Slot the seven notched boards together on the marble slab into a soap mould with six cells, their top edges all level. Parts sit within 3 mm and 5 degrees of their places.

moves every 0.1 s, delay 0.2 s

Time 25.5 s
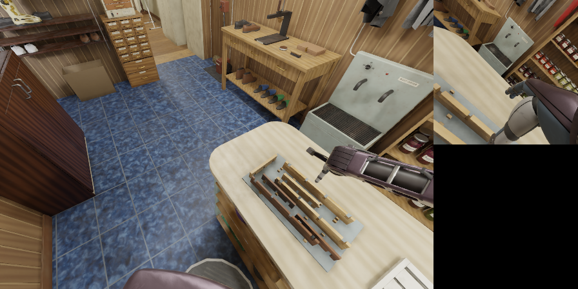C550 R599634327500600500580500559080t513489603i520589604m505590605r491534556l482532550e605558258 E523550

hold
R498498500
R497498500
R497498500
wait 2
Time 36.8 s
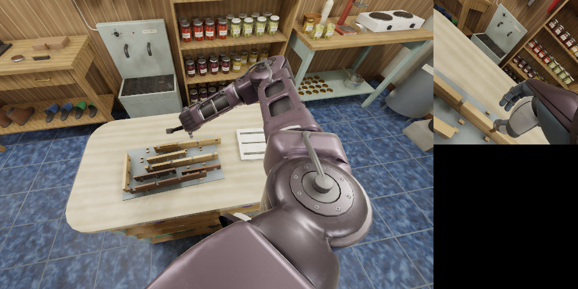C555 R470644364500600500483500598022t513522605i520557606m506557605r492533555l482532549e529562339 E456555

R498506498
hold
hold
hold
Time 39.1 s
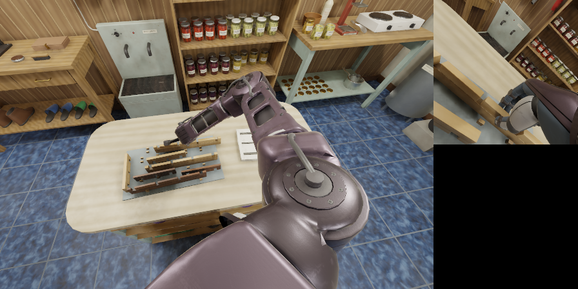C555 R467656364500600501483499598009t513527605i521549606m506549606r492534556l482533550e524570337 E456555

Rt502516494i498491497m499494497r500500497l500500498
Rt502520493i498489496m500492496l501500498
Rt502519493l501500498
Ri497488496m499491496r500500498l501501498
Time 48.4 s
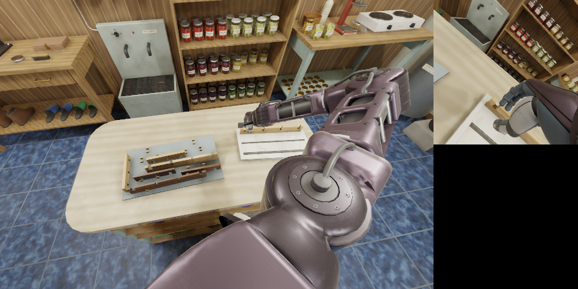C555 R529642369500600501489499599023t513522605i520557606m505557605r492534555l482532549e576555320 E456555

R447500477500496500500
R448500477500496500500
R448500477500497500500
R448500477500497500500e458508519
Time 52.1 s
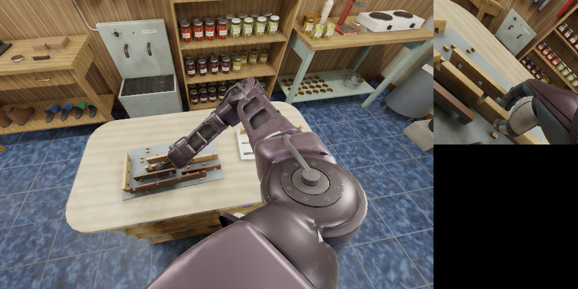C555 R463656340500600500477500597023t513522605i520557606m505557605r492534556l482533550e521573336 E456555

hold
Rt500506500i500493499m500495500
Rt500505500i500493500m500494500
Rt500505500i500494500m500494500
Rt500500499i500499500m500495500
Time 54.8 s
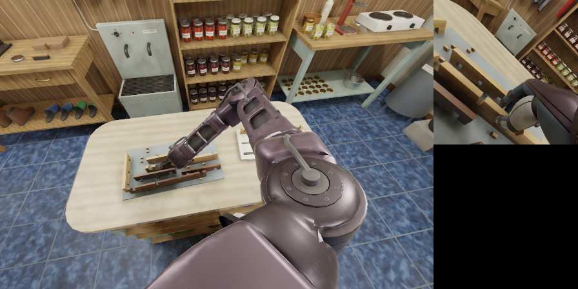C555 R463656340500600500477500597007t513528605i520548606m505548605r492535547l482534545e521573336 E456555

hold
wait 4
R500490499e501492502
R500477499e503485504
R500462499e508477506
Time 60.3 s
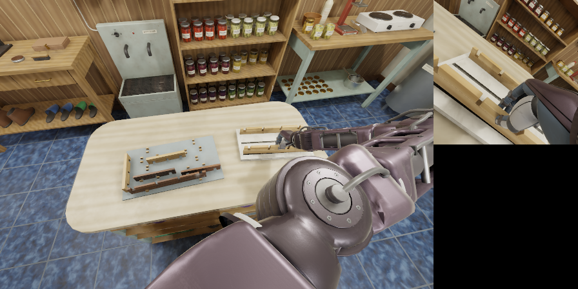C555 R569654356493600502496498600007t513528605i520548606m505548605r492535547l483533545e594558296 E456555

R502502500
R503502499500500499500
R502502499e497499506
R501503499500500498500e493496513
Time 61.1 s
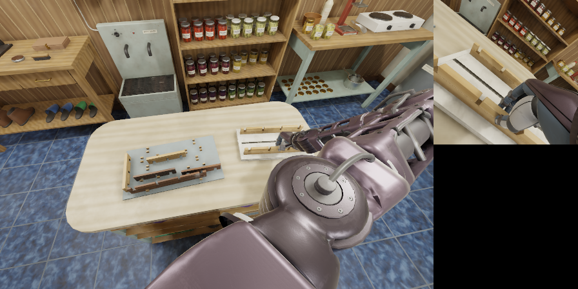C555 R570656356495600501495498600007t513528605i520547606m505548605r492535547l483533545e591555304 E456555

hold
R499503499
hold
hold
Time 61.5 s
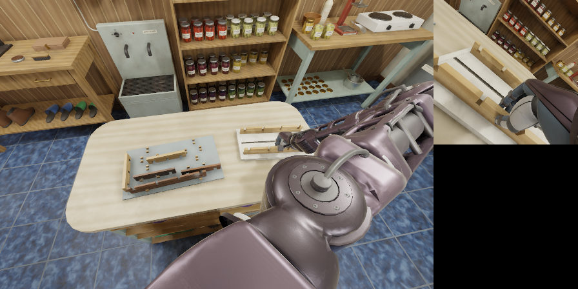C555 R570656356496600502495498600007t513528605i520547606m505548605r492535547l483533545e590554305 E456555

R499501499t501509497i499495498m500496498
R499500499t500499500i500499500m500499500
R499499499t500498500i500502500m500502500e499497502
R499497499t500496500i500504500m500504500e498495504
R499487499t500493500i500513500m500509500r500500501l500500501e503491498
R496477499i499510499m500509500l500500503
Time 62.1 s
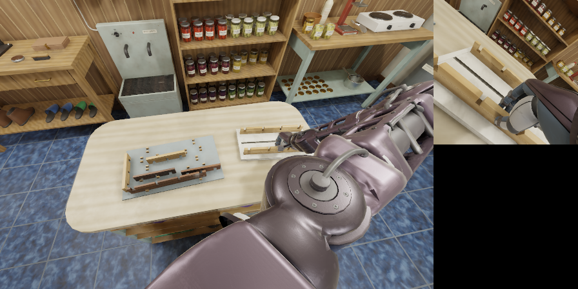C555 R570656355496600501495499600011t513526605i520549607m505549605r492535547l483533545e589553305 E456555

R484470495t500497500i499505499m500505501r500499505
R472470491500497500500t500500499m500501500r500499504
R468479490500491500500t500501499l500500502
R470489491500484500500t500501500i500499500r499500502
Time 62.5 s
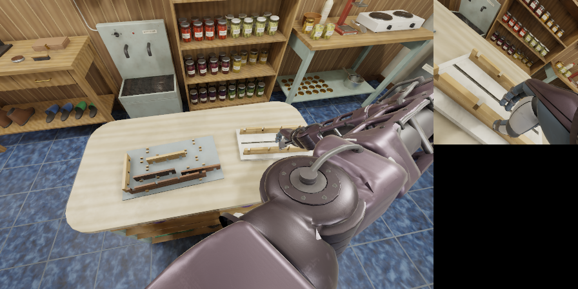C555 R566647354496600501495499600025t513520605i520558606m505558605r492534550l483533548e591546302 E456555

R473496492500481500500
R474498492500480500500r500500502l500500501
R475499492500480501500
R475500492500480501500r500500502
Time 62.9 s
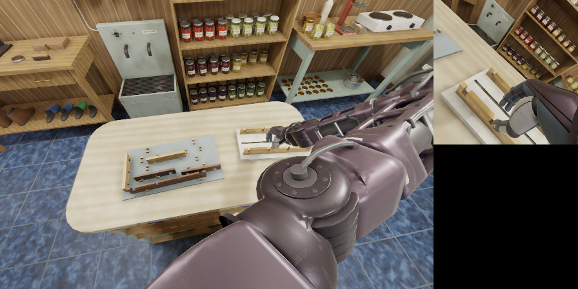C555 R554643350497600500473499596023t513521605i520557606m505557605r491534553l482532549e591544303 E456555

R476500493500480500500
R477499493500481500500
R477499493500481501500
R477500493500480501500
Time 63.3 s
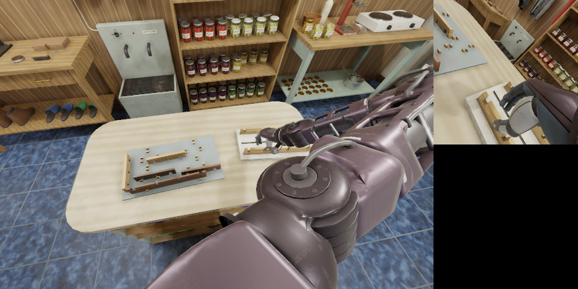C555 R545643347496600499447499584023t513521605i520557606m505557605r492534555l482532550e589545305 E456555

R478500493500480500500
R479499493500481500500
R479499493500481500500
R479499494500481500500
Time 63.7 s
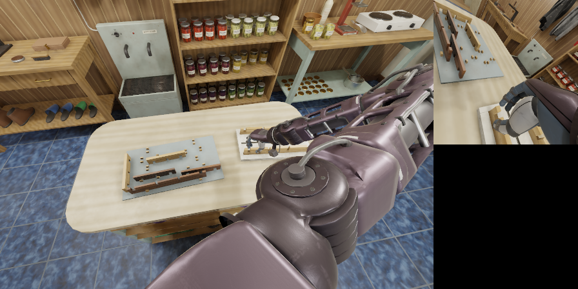C555 R536643344496600499425498566023t513521605i520557606m505557605r492534555l482532550e587546308 E456555

R479500494500480501500
R480499494500480501500
R479499494501480500500
R480499493501481500500
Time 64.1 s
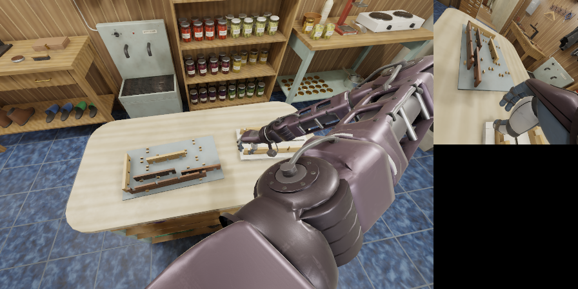C555 R528643342496600498409497542023t513521605i520557606m505557605r492534555l482532550e584547313 E456555

R479499493500481500500
R480499494500481500500
R480500494500481500500
R480499494500480500500
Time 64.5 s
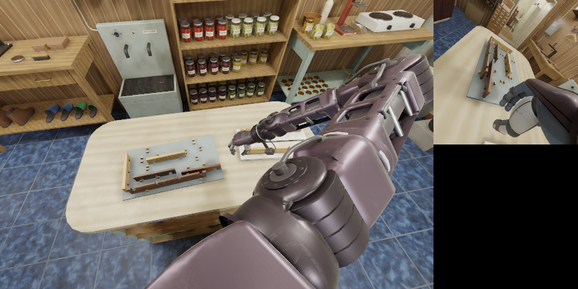C555 R520643339497600497401497515023t513521605i520557606m505557605r492534555l482532550e580550317 E456555

R480499494501480500500
R480499493501480500500
R480500493500481500500
R480500494500481500500
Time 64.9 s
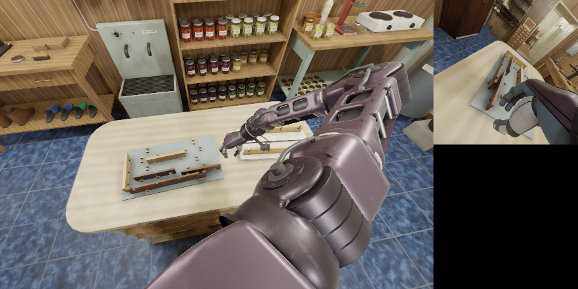C555 R512643337497600497401497486023t513521605i520557606m505557605r492534555l482532550e577555320 E456555

R480500494500481501500
R481499493500480501500
R481499493501480500500
R480499493501481500500
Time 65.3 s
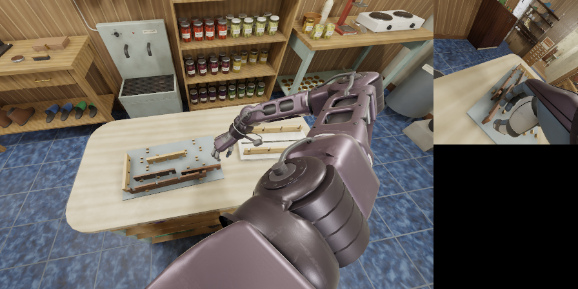C555 R504643335498600497409496460023t513521605i520557606m505557605r492534555l482532550e572562323 E456555

R480500493501481500500
R480500493500480500500
R480500493500480500500
R479499493501481500500
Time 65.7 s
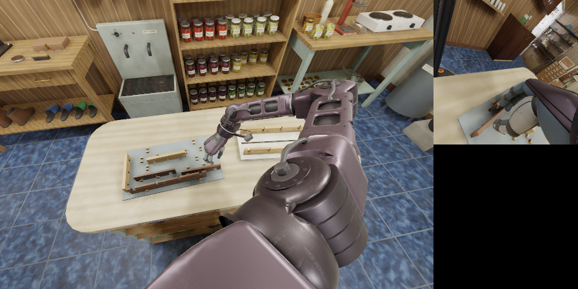C555 R496643332498600497424497435023t513521605i520557606m505557605r492534555l482532550e564569327 E456555

R479499493501481500500
R480500492501481500500e473508510
R479500492501480500500e472508509
R479499493500480500500
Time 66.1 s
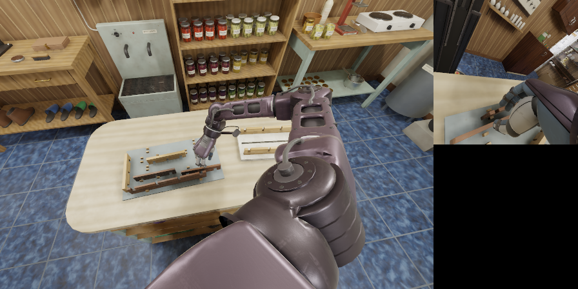C555 R488643329499600497445497417023t513521605i520557606m505557605r492534555l482532550e554574330 E456555

R478499492500481500500
R478500492501481500500e467501508
R478500492501480500500e464495509
R477499492501480500500e463493508
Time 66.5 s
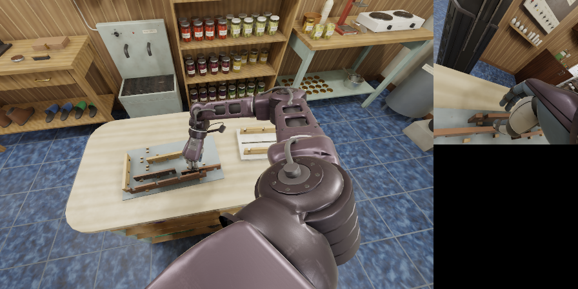C555 R479642326500600498471498404023t513521605i520557606m505557605r492534555l482532550e541577333 E456555

R476500491501481500500e461493506
R476500491501481500500e460491504
R475500490501480501500e458490502
R473500490500481501500e456490499
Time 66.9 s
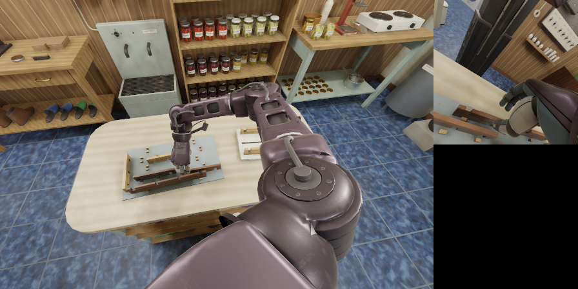C555 R470643323500600499499499400023t513521605i520557606m505557605r492534555l482532550e524574336 E456555

R470503489500486500500e456493495
R468506488501491500500e456496492
R473510490501495500500e463497491
R481512492e473499492
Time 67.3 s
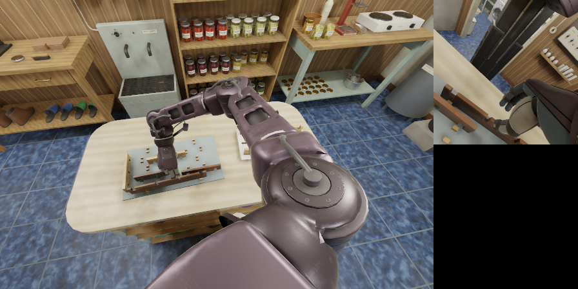C555 R458644320500600499523499403023t513521605i520557606m505557605r492534555l482532550e506571334 E456555

R490509496e485500495
R497505498e494500498
Re498499499
hold
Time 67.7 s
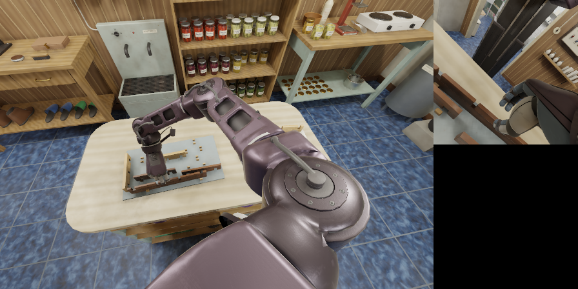C555 R452648318500600500525500403023t513521605i520557606m505557605r492534555l482532550e498570332 E456555

hold
hold
hold
R500500499
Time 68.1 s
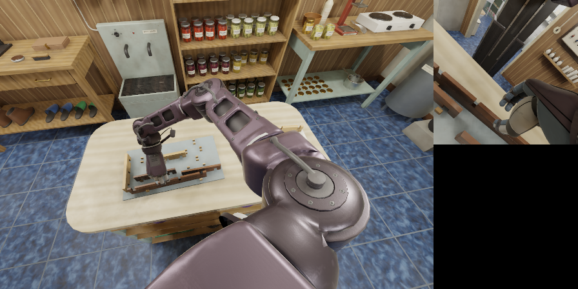C555 R452648318500600500525500403023t513521605i520557606m505557605r492534555l482532550e498571332 E456555

R500501498
R500506497e497501499
R501512497e494501497
R501514498
R500513498
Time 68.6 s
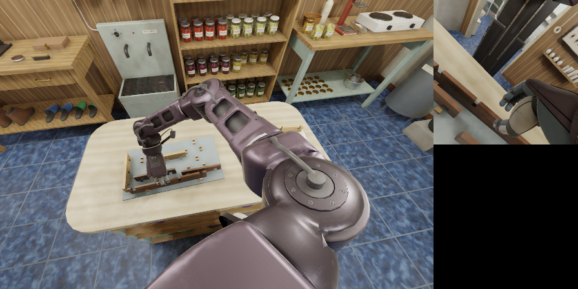C555 R452651317500600500525500403023t513521605i520557606m505557605r492534555l482532550e497571331 E456555

R500512498
R500509498
R500505498
hold
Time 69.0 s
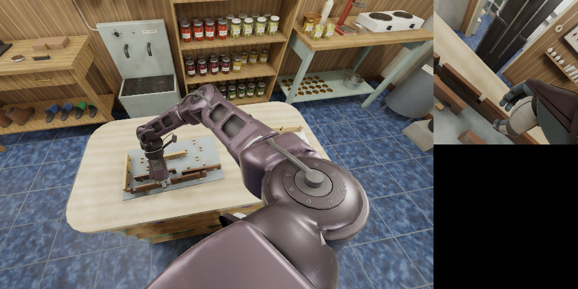C555 R452656317500600500525500403023t513521605i520557606m505557605r492534555l482532550e495574329 E456555

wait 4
R501499499
hold
hold
R500500498
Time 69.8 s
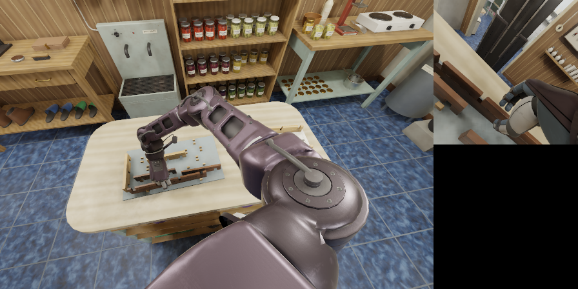C555 R452657317500600500525500403023t513521605i520557606m505557605r492534555l482532550e495574329 E456555

hold
Rt500506500i500494500m500496501
hold
Rt500506500i500494500m500495500
Rt500506500i500494500m500494500
Rt500506500i500494500m500494500
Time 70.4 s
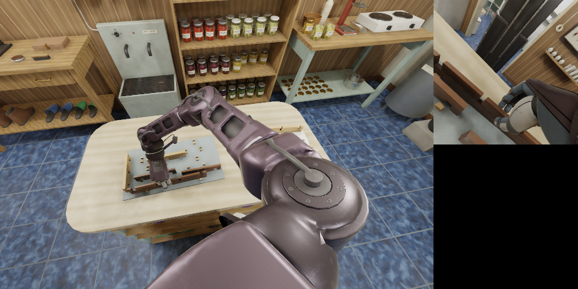C555 R452657317500600500525500403013t513527605i520552606m505553606r492534555l482532550e495574329 E456555

Rt500506500i500493500m500494500
Rt500501499i500497499m500494499
Rt500505498i500496498m500498498
Rt501513495i499494497m500496497r500500499l500501499
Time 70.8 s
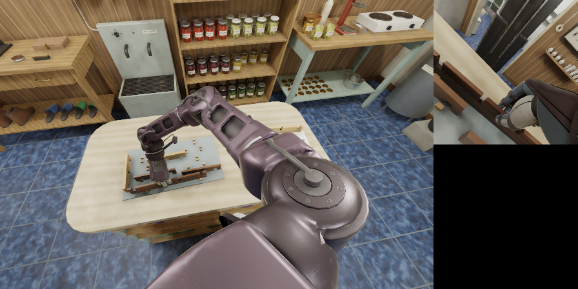C555 R452657317500600500525500403005t513529606i520547607m505547606r492534555l482532550e495574329 E456555

Rt502521493i498492497m500494497r500500497l501500498
Rt502521491i498490496m500492496
Rt502520492l501500498
Ri497489496r500500498l501500498
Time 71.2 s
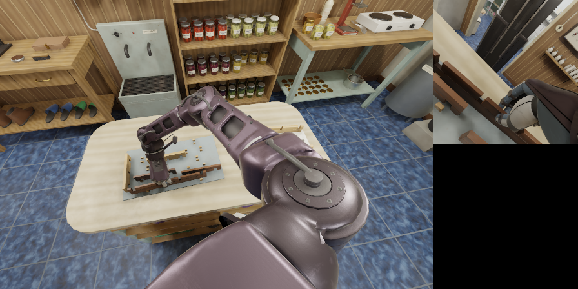C555 R452657317500600500525500403003t513532605i520547606m506547606r492534553l482533548e495575329 E456555

Rm499491496r500500498
Rr500500498l500500498
hold
Rr500500498l501499499
Rl501499500
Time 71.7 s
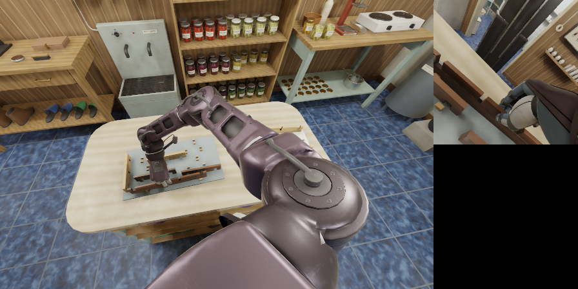C555 R452657317500600500525500403003t513532605i519547606m506547605r492534551l483533546e495575329 E456555

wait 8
R500488499
R501475499
R502461500
R506454502
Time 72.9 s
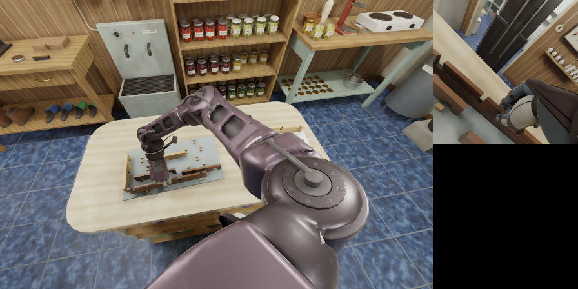C555 R452654317500600500525500403003t513532605i519547606m506547605r492534549l483532545e497571331 E456555

R522462509
R539476516
R550488521
R553495523
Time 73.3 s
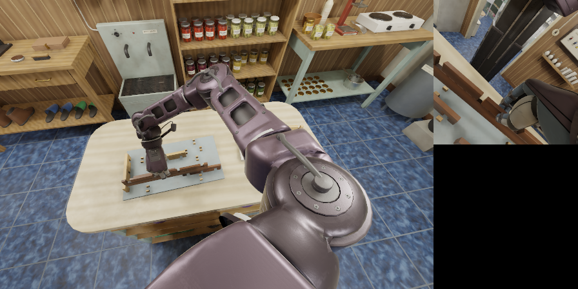C555 R458638320500600500525500403003t513532605i519547606m506547606r492534549l483532545e509560337 E456555

R553499523
R551500522e540492502
R551499522
R550499522500501500500
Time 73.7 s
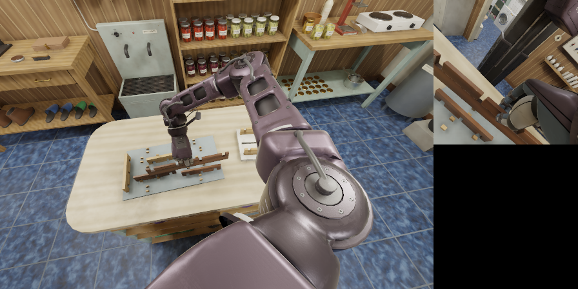C555 R480636329499600500525500403003t513532605i519547606m506547606r492534549l483532545e527557339 E456555

R542499518500506500500
R532500513500512499500
R522499509500517499500
R517499507501519499500
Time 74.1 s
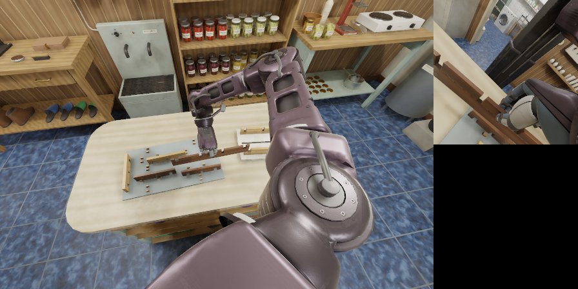C555 R497636337499600499522500402003t513532605i519547606m506547606r492534549l483532545e539556338 E456555

R514499506501519499500
R514500506500519500500
R514500506500520500500
R513499505500520500500
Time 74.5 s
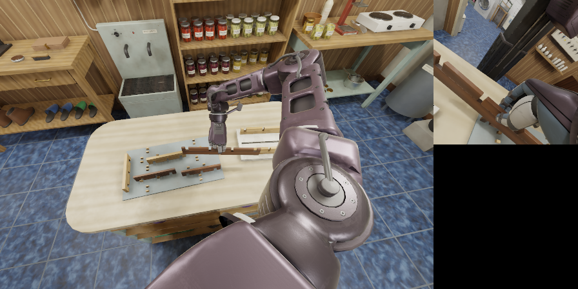C555 R506636341500600500493500400003t513532605i519547606m506547606r492534549l483532545e551556335 E456555

R513499504500520500500
R512499504500520500500
R512499504500519500500
R512499505500519500500
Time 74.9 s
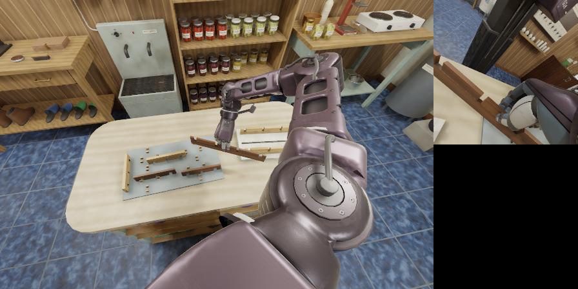C555 R512636344500600500464500407003t513532605i519547606m506547606r492534549l483532545e560556331 E456555

R512499505501520500500
R511499505501520500500
R511500504500520500500
R511500504500520500500
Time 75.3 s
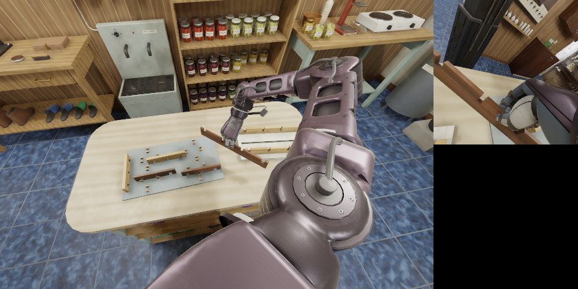C555 R517636346499600500439500420003t513532605i519547606m506547606r492534549l483532545e567555327 E456555

R511499504500520500500
R511499504500519500500
R511499504500519500500
R511499505500520500500
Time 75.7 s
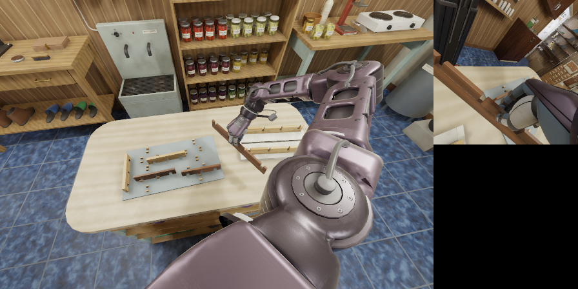C555 R521636349499600500419500441003t513532605i519547606m506547606r492534549l483532545e574555322 E456555

R510499505500520500500
R510499504500520500500
R510499504500519500500
R511499504500519499500e512501485
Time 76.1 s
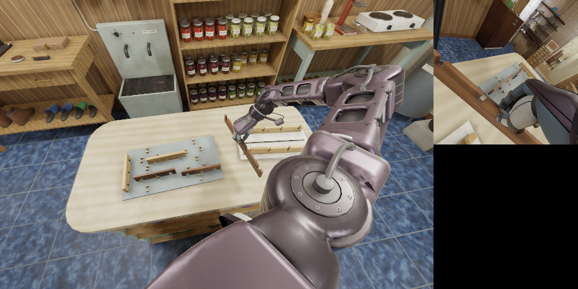C555 R526636351499600500406499466003t513532605i519547606m506547606r492534549l483532545e579554317 E456555

R511500504500520499500
R510500504501520500500
R510499504501519500500
R510499504500519500500
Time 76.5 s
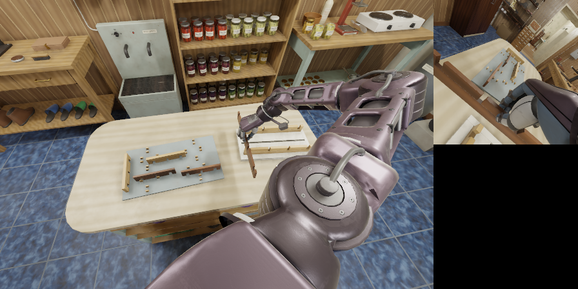C555 R531636353500600500400500494003t513532605i519547606m506547606r492534549l483532545e585554312 E456555

R510499504500520500500
R510499505500520500500
R511499504500520500500
R510499504500520500500
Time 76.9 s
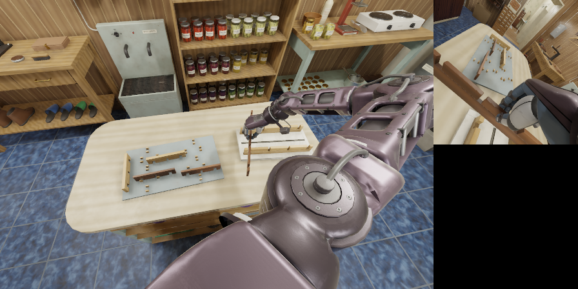C555 R536636355500600500403500523003t513532605i519547606m506547606r492534549l483532545e588552307 E456555

R510499505500519499500
R510500505500519499500
R511500505500520500500
R510499505501519500500
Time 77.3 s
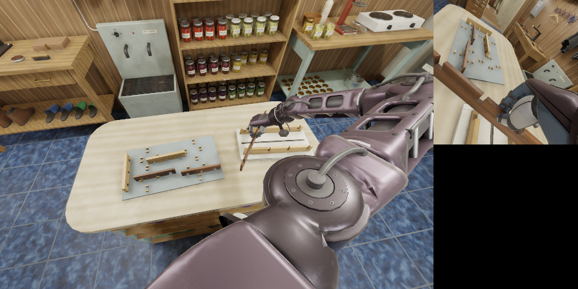C555 R540636357500600500413500549003t513532605i519547606m506547606r492534549l483532545e589549305 E456555

R508499503501514499500e498489502
R504499501500509500500e498493502
R502499501500507500500e496495505
R502500501500507500500
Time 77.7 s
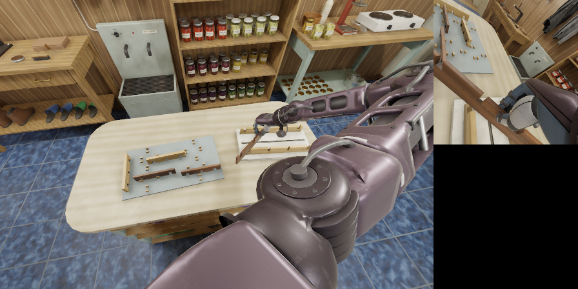C555 R545636359500600501426500568003t513532605i519547606m506547606r492534549l483532545e589544306 E456555

R502499501500506500500
R502498501500506499500
R503499502500509500500
R506501503500514500500
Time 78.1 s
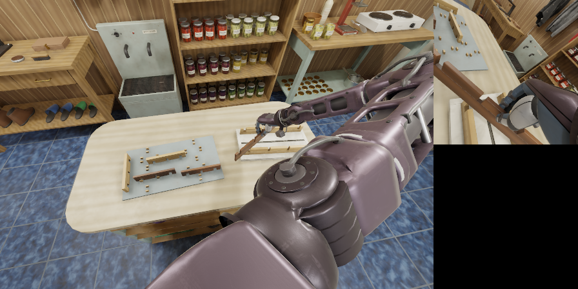C555 R547636360500600500433500574003t513532605i519547606m506547606r492534549l483532545e586540309 E456555

R509501504500519499500
R511500504500520499500e489492509
R513500504500520499500
R514500505500520500500
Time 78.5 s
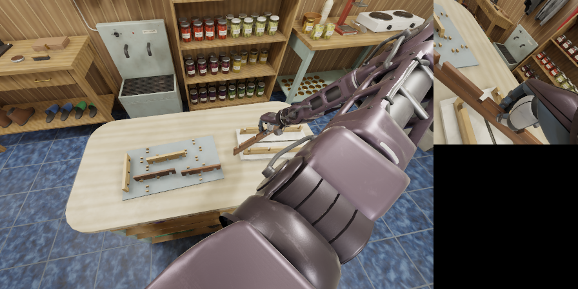C555 R550636362500600500450500587003t513532605i519547606m506547606r492534549l483532545e578533316 E456555

R515500506500520500500
R514500507500520500500
R518501508500518500500
R523503510500513500500
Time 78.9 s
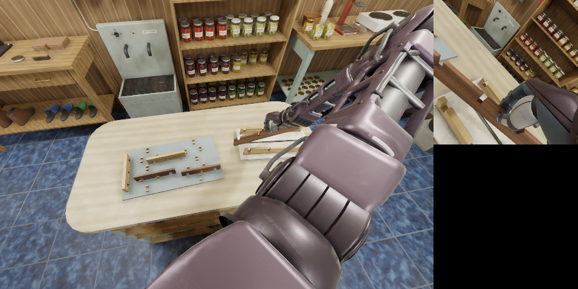C555 R556636365500600500477500597003t513532605i519547606m506547606r492534549l483532545e576532318 E456555

R521503509500508499500
R511502504
hold
R498499499
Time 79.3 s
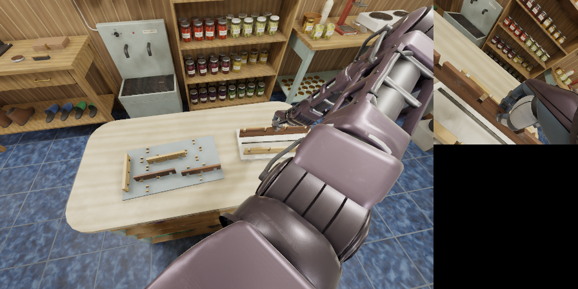C555 R565637368500600500494500600003t513532605i519547606m506547606r492534549l483532545e576533318 E456555

hold
hold
hold
R499500500
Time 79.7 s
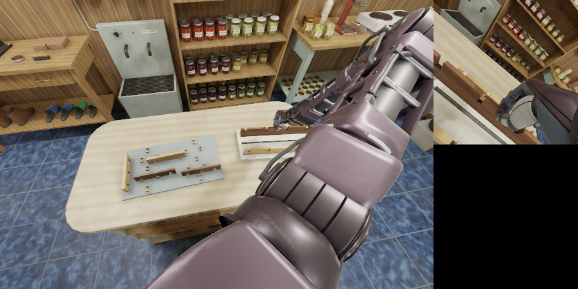C555 R565637368501600500494500600003t513532605i519547606m506547606r492534549l483532545e576533318 E456555

R498500500
hold
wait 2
R506504502
R512509505
